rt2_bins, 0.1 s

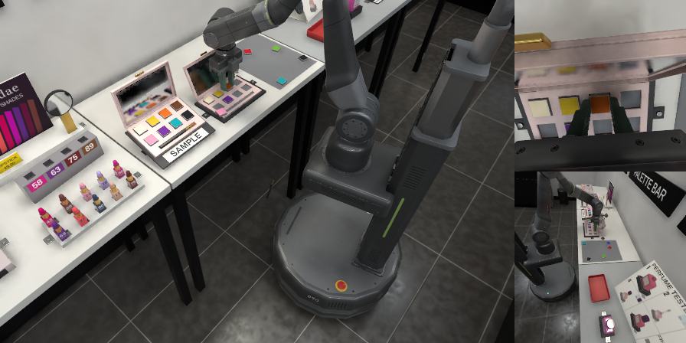R 519 -2 890, 0 0 -100, -24 -97 0, 28. Camera -49 921 1708, 28 -58 -77, -89 -45 1

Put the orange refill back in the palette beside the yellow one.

0 128 128 128 128 128 128 155
